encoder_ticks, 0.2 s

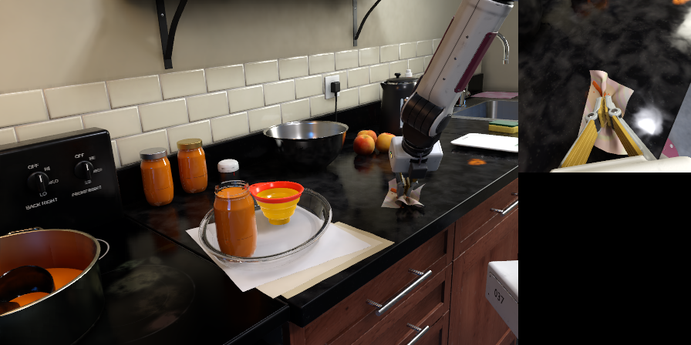R joints 44 11 142 -89 27 -49, 233 -374 21, -2 -60 -80, -100 3 0, 2. Camera 509 653 409, 7 -95 -30, -100 -5 -7
2543,2176,3660,1032,2351,1492,2

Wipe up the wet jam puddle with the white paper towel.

2547,2179,3660,1030,2347,1490,5
